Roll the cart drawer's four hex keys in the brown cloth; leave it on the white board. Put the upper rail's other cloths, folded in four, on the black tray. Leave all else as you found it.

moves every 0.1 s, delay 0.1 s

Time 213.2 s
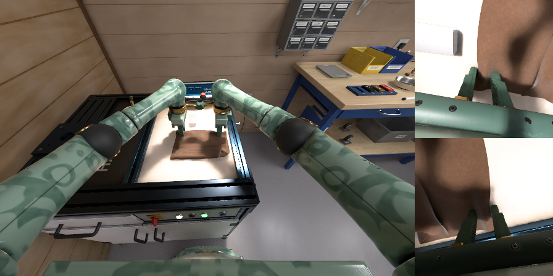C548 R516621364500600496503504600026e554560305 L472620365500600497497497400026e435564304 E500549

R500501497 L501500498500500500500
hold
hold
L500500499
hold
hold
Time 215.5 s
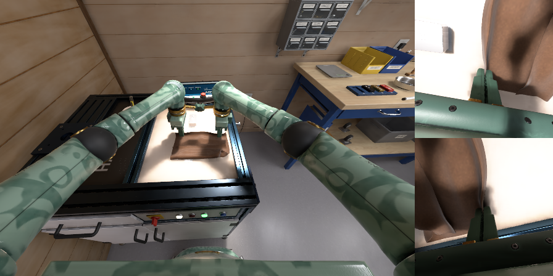C548 R516620360500600496503504600002e559563304 L472620362500600496497496400002e432566303 E500549

R499490498502500500500 L500490497502500500500
R500488497 L500488496502500500500
R501488496502500500500 L500488496502500500500
R501488494503501500500 L500488495503500500500
R500489492504500500500 L500489493504500500500
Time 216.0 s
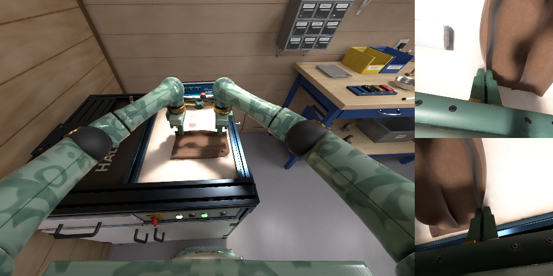C548 R515616359500600499503501600002e562562305 L472615361500600500497500400002e428565303 E500549

R500489491504500500500 L500489492505500500500
R500488491504500500500 L499489491504500500500
R500488491504500500500 L499489491504500499500
R500489491504500500500 L500490492504500499500
R500491490505500500500 L500491490505500500500
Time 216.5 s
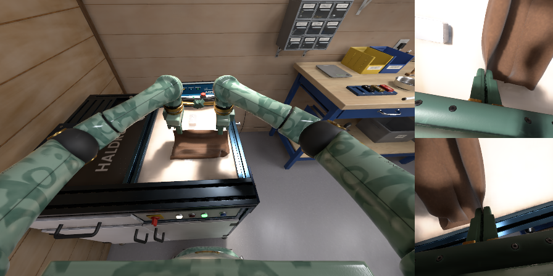C548 R515610356500600507503493600002e571562304 L472610357500600508497508400002e420565301 E500549

R500493489506500500500 L499493488506500500500
R500494487505500499500 L499494487506500500500
R500494487505500499500 L499494488505500500500
R500493488506500500500 L499494488505500500500
R500494487506500500500 L500494488506500500500
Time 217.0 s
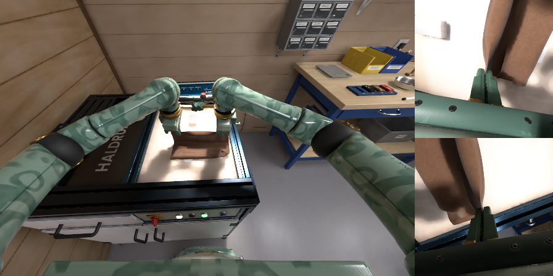C548 R515605349501598519503481598002e577561303 L471605351501598519497519402002e413565298 E500549

R500497486505500500500 L500496487506500500500
R499499487505500500500 L500498486506500500500
R500500487506500500500 L500499487506500500500
R500500486506500500500 L500500487506500500500
R500499486505500499500 L500500486506500500500
